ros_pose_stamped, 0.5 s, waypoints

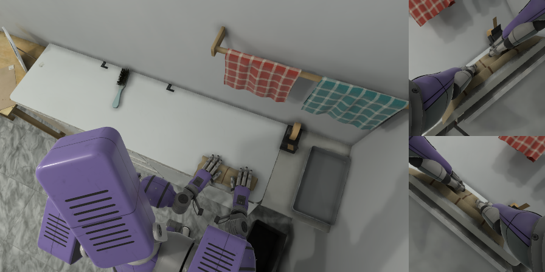R 348 -168 763, 35 6 -93, 92 15 36, 29, tips 56 104 74, 27 143 97, 4 153 102, -18 145 97. L 351 -20 764, 36 -6 -93, -92 17 -36, 28, tips 52 -105 74, 27 -143 97, 4 -153 102, -18 -144 98. Base. Camera 144 -190 1965, 30 21 -93, 39 -92 -8
right_pose: {position: {x: 0.3476, y: -0.1684, z: 0.7631}, orientation: {x: 0.637, y: 0.749, z: 0.139, w: 0.118}}
right_gripper: {position: 0.0293}
right_thumb: {thumb_x: 0.0555, thumb_y: 0.1038, thumb_z: 0.0742}
right_index: {index_x: 0.0269, index_y: 0.1434, index_z: 0.0965}
right_middle: {middle_x: 0.0039, middle_y: 0.1528, middle_z: 0.1024}
right_ring: {ring_x: -0.0181, ring_y: 0.1448, ring_z: 0.0975}
left_pose: {position: {x: 0.3511, y: -0.0198, z: 0.7636}, orientation: {x: -0.628, y: 0.756, z: -0.141, w: 0.119}}
left_gripper: {position: 0.0281}
left_thumb: {thumb_x: 0.0516, thumb_y: -0.1050, thumb_z: 0.0741}
left_index: {index_x: 0.0268, index_y: -0.1433, index_z: 0.0970}
left_middle: {middle_x: 0.0043, middle_y: -0.1529, middle_z: 0.1022}
left_ring: {ring_x: -0.0179, ring_y: -0.1444, ring_z: 0.0979}
base: {forward: 0.0000, left: 0.0000, turn_left: 0.000}

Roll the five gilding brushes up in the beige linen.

right_pose: {position: {x: 0.3491, y: -0.1805, z: 0.7965}, orientation: {x: 0.637, y: 0.749, z: 0.137, w: 0.118}}
right_gripper: {position: 0.0294}
right_thumb: {thumb_x: 0.0555, thumb_y: 0.1042, thumb_z: 0.0741}
right_index: {index_x: 0.0269, index_y: 0.1432, index_z: 0.0968}
left_pose: {position: {x: 0.3517, y: -0.0089, z: 0.7974}, orientation: {x: -0.628, y: 0.756, z: -0.142, w: 0.119}}
left_gripper: {position: 0.0280}
left_thumb: {thumb_x: 0.0556, thumb_y: -0.1039, thumb_z: 0.0742}
left_index: {index_x: 0.0268, index_y: -0.1433, index_z: 0.0971}
left_middle: {middle_x: 0.0044, middle_y: -0.1530, middle_z: 0.1020}
left_ring: {ring_x: -0.0180, ring_y: -0.1445, ring_z: 0.0978}
